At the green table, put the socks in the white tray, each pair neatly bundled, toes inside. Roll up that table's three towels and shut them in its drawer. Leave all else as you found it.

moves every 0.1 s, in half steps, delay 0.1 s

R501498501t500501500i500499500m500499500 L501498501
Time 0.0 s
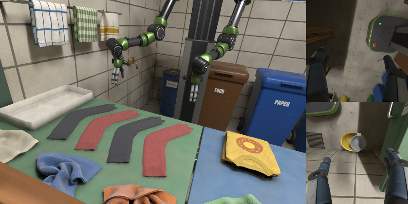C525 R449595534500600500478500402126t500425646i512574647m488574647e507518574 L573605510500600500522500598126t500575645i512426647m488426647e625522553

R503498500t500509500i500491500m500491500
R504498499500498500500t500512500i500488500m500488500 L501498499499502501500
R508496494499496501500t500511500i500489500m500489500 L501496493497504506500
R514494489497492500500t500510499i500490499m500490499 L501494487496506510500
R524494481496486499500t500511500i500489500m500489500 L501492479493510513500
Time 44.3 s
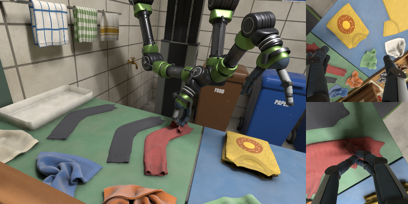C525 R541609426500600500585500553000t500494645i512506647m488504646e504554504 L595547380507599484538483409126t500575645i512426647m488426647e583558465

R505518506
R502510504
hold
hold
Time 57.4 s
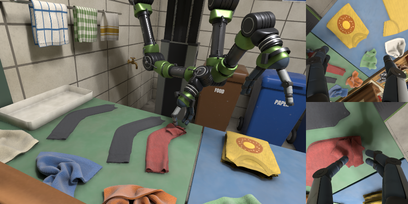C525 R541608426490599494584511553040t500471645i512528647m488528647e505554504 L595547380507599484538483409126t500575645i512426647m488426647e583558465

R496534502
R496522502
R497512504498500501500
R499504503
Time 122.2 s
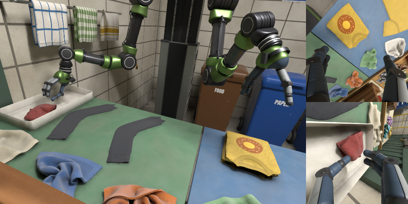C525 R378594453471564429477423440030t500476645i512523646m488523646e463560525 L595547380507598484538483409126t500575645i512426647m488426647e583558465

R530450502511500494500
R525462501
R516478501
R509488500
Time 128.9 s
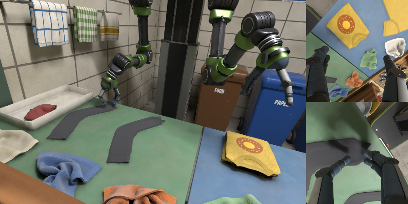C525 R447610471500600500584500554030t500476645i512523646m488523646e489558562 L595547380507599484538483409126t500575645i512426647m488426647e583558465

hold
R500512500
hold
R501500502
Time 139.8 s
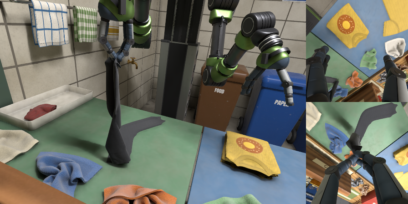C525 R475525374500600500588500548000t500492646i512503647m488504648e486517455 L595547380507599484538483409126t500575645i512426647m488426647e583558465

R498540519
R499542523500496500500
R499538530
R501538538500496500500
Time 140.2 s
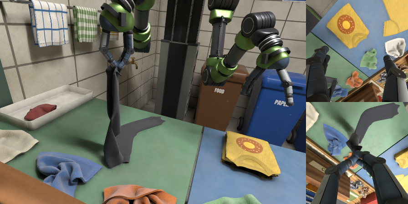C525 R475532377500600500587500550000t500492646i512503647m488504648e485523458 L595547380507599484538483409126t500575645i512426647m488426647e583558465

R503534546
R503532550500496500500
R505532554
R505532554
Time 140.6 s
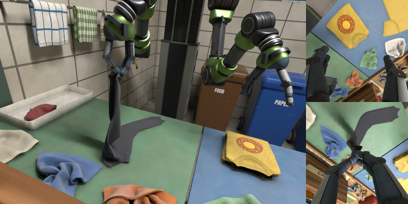C525 R476537384500600500586501551000t500492646i512503647m488504648e486531464 L595547380507599484538483409126t500575645i512426647m488426647e583558465

R505532554500498500500
R506532551
R505534549500498500500
R506534546
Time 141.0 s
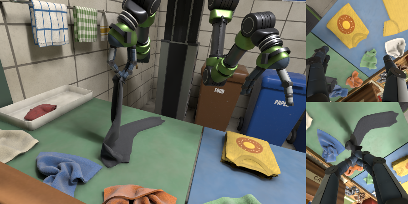C525 R477543392499600500585501552000t500492646i512503647m488504648e486538471 L595547380507599484538483409126t500575645i512426647m488426647e583558465

R505536545500498500500
R505536545
R505536545502498499500
R505534545
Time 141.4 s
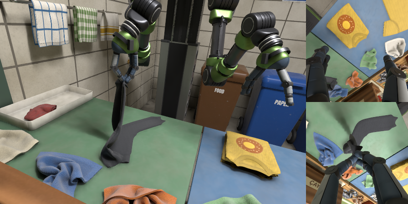C525 R478549399499600500585501553000t500492646i512503647m488504648e486544478 L595547380507599484538483409126t500575645i512426647m488426647e583558465

R505534545
R506534546
R508534546
R510532546
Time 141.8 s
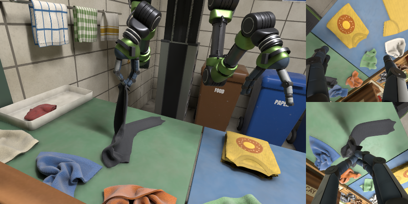C525 R479554406500600500585500553000t500492646i512503647m488504648e486548486 L595547380507599484538483409126t500575645i512426647m488426647e583558465

R511532548
R511530548
R511530548
R511530548
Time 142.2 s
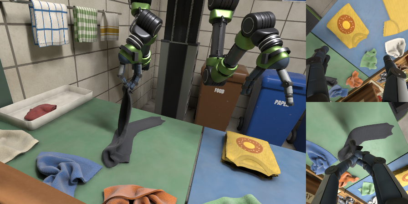C525 R481560413500600500585500553000t500492646i512503647m488504648e486553493 L595547380507599484538483409126t500575645i512426647m488426647e583558465

R513530547
R514532545
R514534540
R515538537
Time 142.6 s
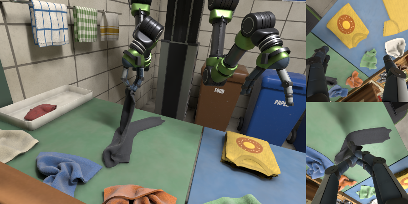C525 R483565420500600500585500553000t500492646i512503647m488504648e486556501 L595547380507599484538483409126t500575645i512426647m488426647e583558465

R516538535
R517538532
R516534526
R514532522
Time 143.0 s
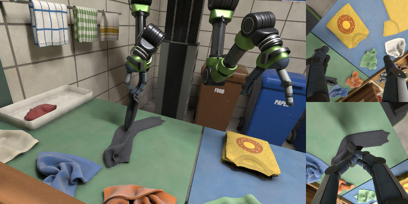C525 R486571425500600500585500553000t500492646i512503647m488504648e486558508 L595547380507599484538483409126t500575645i512426647m488426647e583558465

R513524516
R509518513
R506512508
hold
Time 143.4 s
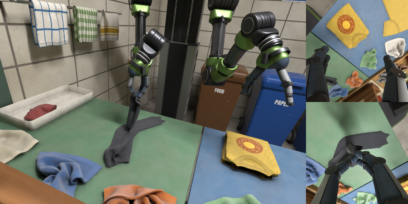C525 R488575427500600500585500553000t500492646i512503647m488504648e486559511 L595547380507599484538483409126t500575645i512426647m488426647e583558465

R500504504
hold
hold
hold
R499498503
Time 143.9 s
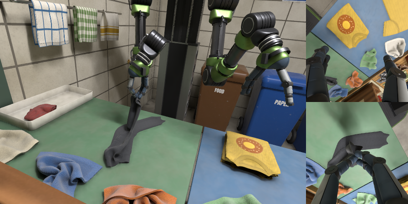C525 R488575427500600500585500553000t500492646i512503647m488504648e486559511 L595547380507599484538483409126t500575645i512426647m488426647e583558465

R498496501
R499492498
R496486493
R494478488
R490464480
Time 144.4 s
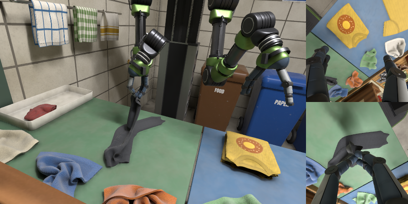C525 R488574426500600500585500553000t500492646i512503647m488504648e486559509 L595547380507599484538483409126t500575645i512426647m488426647e583558465

R487452471
R483438462
R480426452498500501500
R477418447
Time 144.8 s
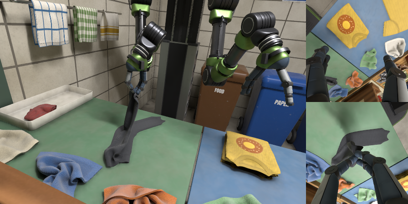C525 R485565420500600500585500553000t500492646i512503647m488504648e487556501 L595547380507599484538483409126t500575645i512426647m488426647e583558465

R475414443
R476414440
R473414440500502500500
R474414437
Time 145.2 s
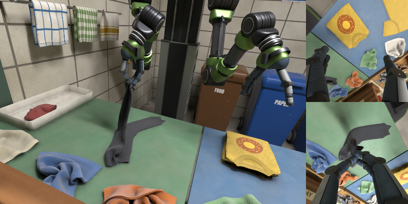C525 R481552410499600500585500553000t500492646i512503647m488504648e487549487 L595547380507599484538483409126t500575645i512426647m488426647e583558465

R474412437
R477412438497502499500
R480410436497504499500
R484410434
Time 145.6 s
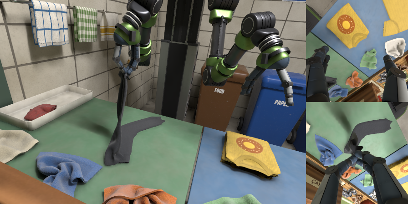C525 R478538399500600500585500552000t500492646i512503647m488504648e486539473 L595547380507599484538483409126t500575645i512426647m488426647e583558465

R487410432500504500500
R491412430500504500500
R494416427500504500500
R493426425498506501500
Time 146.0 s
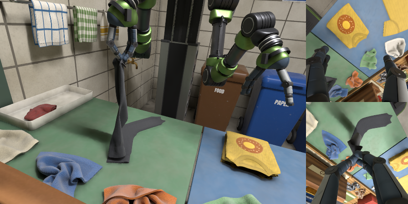C525 R476524387500600500587500550000t500492646i512503647m488504648e486526460 L595547380507599484538483409126t500575645i512426647m488426647e583558465

R493438425498506501500
R491454430498506501500
R491466435497506499500
R490476446497506499500
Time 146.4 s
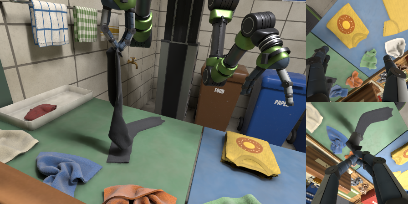C525 R475515375499600500588500547000t500492646i512503647m488504648e486513452 L595547380507599484538483409126t500575645i512426647m488426647e583558465

R492484459
R494490471498504501500
R496494484
hold
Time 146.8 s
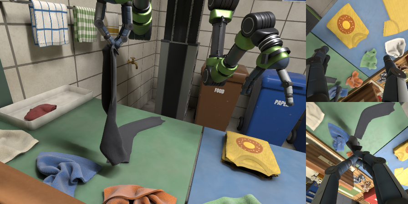C525 R474514369499600500589501545000t500492646i512503647m488504648e486506449 L595547380507599484538483409126t500575645i512426647m488426647e583558465

hold
hold
hold
hold
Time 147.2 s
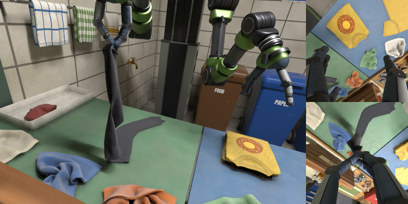C525 R474513368499600499589501545000t500492646i512503647m488504648e486506449 L595547380507599484538483409126t500575645i512426647m488426647e583558465

hold
hold
hold
R498500505
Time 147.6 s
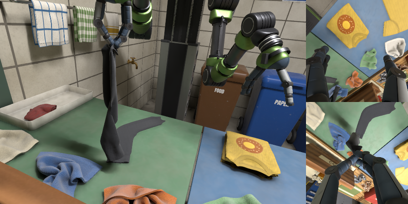C525 R474513368499600499589501545000t500492646i512503647m488504648e486506449 L595547380507599484538483409126t500575645i512426647m488426647e583558465

R499502507
R500508513
R502514521502498499500
R502522530502496499500
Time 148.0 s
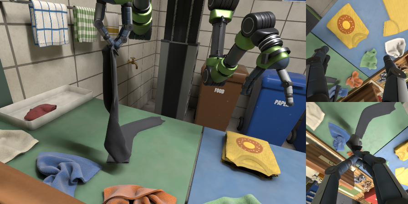C525 R474515370499600499589501545000t500492646i512503647m488504648e486508449 L595547380507599484538483409126t500575645i512426647m488426647e583558465

R503528537
R503532541500496500500
R505534545500496500500
R505532545500496500500
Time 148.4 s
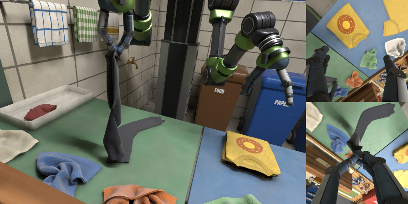C525 R475520375499600500588501547000t500492646i512503647m488504648e486515453 L595547380507599484538483409126t500575645i512426647m488426647e583558465

R503532546500496500500
R503530546500496500500
R502530548500496500500
R502530548500496500500
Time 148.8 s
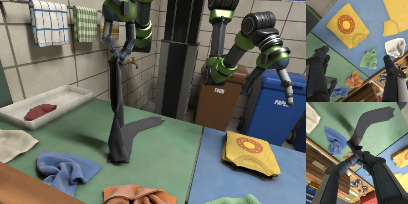C525 R476525382499600500587501549000t500492646i512503647m488504648e486523459 L595547380507599484538483409126t500575645i512426647m488426647e583558465

R502530548502496499500
R503530546
R503532546
R502532544500498500500
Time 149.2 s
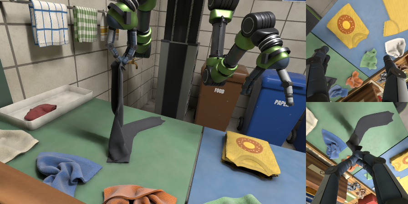C525 R477530389500600500586500550000t500492646i512503647m488504648e486530464 L595547380507599484538483409126t500575645i512426647m488426647e583558465

R502532544
R504532543500498500500
R505534545500498500500
R504534543
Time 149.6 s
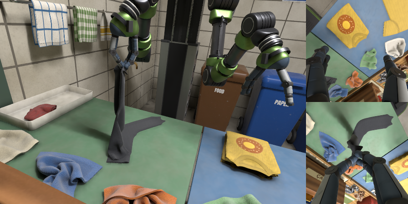C525 R478536396500600500586500551000t500492646i512503647m488504648e486537470 L595547380507599484538483409126t500575645i512426647m488426647e583558465

R503534541500498500500
R501530538
R501526533
R501518524
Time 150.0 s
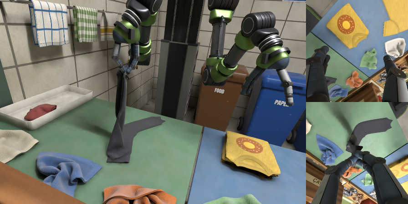C525 R478541402499600500585501552000t500492646i512503647m488504648e486542476 L595547380507599484538483409126t500575645i512426647m488426647e583558465

R501510515
R500506509
hold
hold
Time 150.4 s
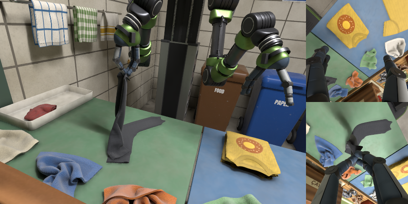C525 R478543404500600500585500552000t500492646i512503647m488504648e486543478 L595547380507599484538483409126t500575645i512426647m488426647e583558465

hold
hold
hold
hold
hold
